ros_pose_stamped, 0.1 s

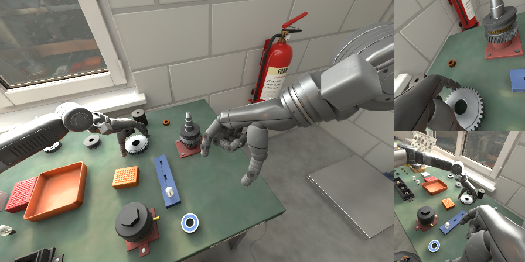R 362 4 233, -35 23 -91, 54 84 0, 50, tips 15 2 124, 15 91 125, 6 43 74, -10 40 66, -21 39 60. L 549 335 19, -6 -13 -99, -92 39 0, 96, tips 15 11 123, 23 -103 125, 6 -105 125, -10 -41 65, -22 -39 59. Base. Head 10 32. Camera 197 17 478, 69 15 -71, 17 -98 -4
right_pose: {position: {x: 0.3619, y: 0.0045, z: 0.2330}, orientation: {x: -0.275, y: -0.937, z: -0.060, w: 0.207}}
right_gripper: {position: 0.0503}
right_thumb: {thumb_x: 0.0149, thumb_y: 0.0021, thumb_z: 0.1241}
right_index: {index_x: 0.0153, index_y: 0.0915, index_z: 0.1252}
right_middle: {middle_x: 0.0062, middle_y: 0.0433, middle_z: 0.0738}
right_ring: {ring_x: -0.0098, ring_y: 0.0401, ring_z: 0.0659}
right_little: {little_x: -0.0215, little_y: 0.0387, little_z: 0.0596}
left_pose: {position: {x: 0.5492, y: 0.3348, z: 0.0186}, orientation: {x: 0.553, y: -0.830, z: 0.037, w: 0.059}}
left_gripper: {position: 0.0960}
left_thumb: {thumb_x: 0.0154, thumb_y: 0.0112, thumb_z: 0.1233}
left_index: {index_x: 0.0231, index_y: -0.1034, index_z: 0.1251}
left_middle: {middle_x: 0.0065, middle_y: -0.1052, middle_z: 0.1255}
left_ring: {ring_x: -0.0102, ring_y: -0.0407, ring_z: 0.0655}
left_little: {little_x: -0.0215, little_y: -0.0387, little_z: 0.0593}
base: {forward: 0.0000, left: 0.0000, turn_left: 0.000}
head: {pan: 0.175, tilt: 0.558}

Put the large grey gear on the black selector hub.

right_pose: {position: {x: 0.3621, y: 0.0044, z: 0.2329}, orientation: {x: -0.275, y: -0.937, z: -0.061, w: 0.207}}
right_gripper: {position: 0.0506}
right_thumb: {thumb_x: 0.0150, thumb_y: 0.0014, thumb_z: 0.1241}
right_index: {index_x: 0.0153, index_y: 0.0917, index_z: 0.1251}
right_middle: {middle_x: 0.0063, middle_y: 0.0431, middle_z: 0.0733}
right_ring: {ring_x: -0.0098, ring_y: 0.0400, ring_z: 0.0659}
right_little: {little_x: -0.0212, little_y: 0.0386, little_z: 0.0596}
left_pose: {position: {x: 0.5492, y: 0.3354, z: 0.0190}, orientation: {x: 0.556, y: -0.828, z: 0.039, w: 0.056}}
left_gripper: {position: 0.0904}
left_thumb: {thumb_x: 0.0154, thumb_y: 0.0063, thumb_z: 0.1243}
left_index: {index_x: 0.0232, index_y: -0.0998, index_z: 0.1256}
left_middle: {middle_x: 0.0065, middle_y: -0.1010, middle_z: 0.1255}
left_ring: {ring_x: -0.0102, ring_y: -0.0409, ring_z: 0.0648}
left_little: {little_x: -0.0212, little_y: -0.0387, little_z: 0.0593}
